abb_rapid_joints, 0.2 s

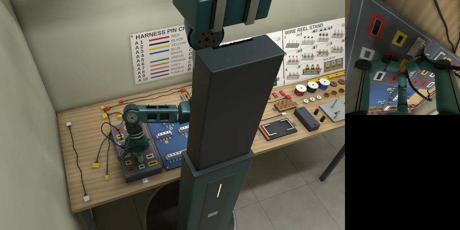R joints -74 -10 105 24 -100 79, 138 230 834, 26 -1 -96, 96 -3 26, 16, tips 0 -15 137, 14 8 136, -15 9 136. Torso joints 795. Base. Camera -611 385 1924, 61 -26 -75, -37 -93 2
MoveAbsJ [-74.1,-9.9,104.9,24.4,-100.5,79.2], vmax, fine, tool0;
g_MoveTo 16.3;
Set_thumb [0.0,-15.3,136.6];
Set_index [14.4,8.3,135.8];
Set_middle [-15.1,8.7,135.8];
Set_torso [794.6];
Set_base [0.0,0.0,0.0];

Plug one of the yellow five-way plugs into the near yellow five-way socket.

MoveAbsJ [-73.8,-9.8,103.3,24.3,-99.5,78.4], vmax, fine, tool0;
g_MoveTo 13.2;
Set_thumb [0.0,-15.6,136.7];
Set_index [13.0,7.9,136.5];
Set_middle [-12.4,7.1,136.2];
